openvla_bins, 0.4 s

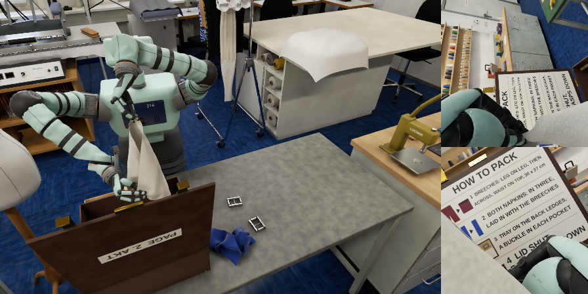R -242 146 881, 97 24 5, -11 61 -79, 0, tips 11 34 104, 18 39 105, 3 39 105. L -237 -82 780, 50 83 24, 47 -49 73, 0, tips 12 -42 104, 19 -42 106, 3 -41 105. Base. Camera 935, -2 -80 -61

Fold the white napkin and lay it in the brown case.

126 128 127 128 125 130 0 128 128 128 128 128 128 128 128 128 129 128 129 128 130 129 0 128 128 128 128 128 128 128 128 128 128 128 128
